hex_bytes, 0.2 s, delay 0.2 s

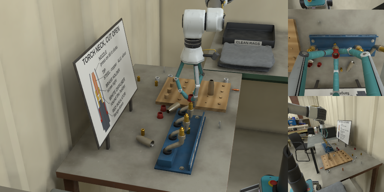R 160 692 1253, 0 100 -2, -72 -1 -70, 17, tips 0 -15 199, 13 7 199, -13 7 199. Base. Camera 869, -1 48 88, 100 2 0

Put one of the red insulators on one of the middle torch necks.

7FA7FC82B8127E27FFFD7800800800800800800800800800800800800
